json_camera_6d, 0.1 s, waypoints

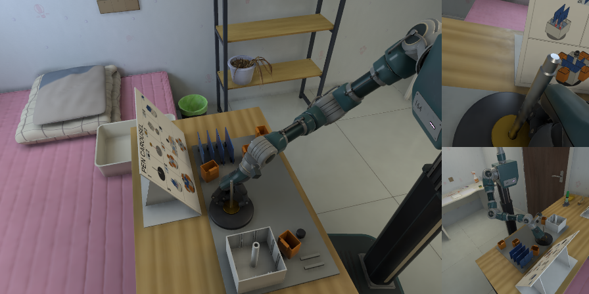R 35 198 1012, 6 93 37, -99 1 14, 31, tips 16 15 109, 16 78 109, 6 45 63, -10 43 56, -22 42 51. Base. Camera 884, -2 -71 -71
{"arm": {"position": [0.035, 0.198, 1.012], "rotation": [-0.128, 0.379, -0.917, -0.990, 0.007, 0.141], "gripper": 0.031, "thumb": [0.016, 0.015, 0.109], "index": [0.016, 0.078, 0.109], "middle": [0.006, 0.045, 0.063], "ring": [-0.010, 0.043, 0.056], "little": [-0.022, 0.042, 0.051]}, "base": [0.000, 0.000, 0.000]}

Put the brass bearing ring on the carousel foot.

{"arm": {"position": [0.035, 0.193, 1.006], "rotation": [-0.128, 0.379, -0.917, -0.990, 0.007, 0.141], "gripper": 0.034, "thumb": [0.017, 0.013, 0.114], "index": [0.016, 0.081, 0.114], "middle": [0.006, 0.045, 0.063], "ring": [-0.010, 0.042, 0.056], "little": [-0.022, 0.041, 0.052]}, "base": [0.000, 0.001, 0.000]}
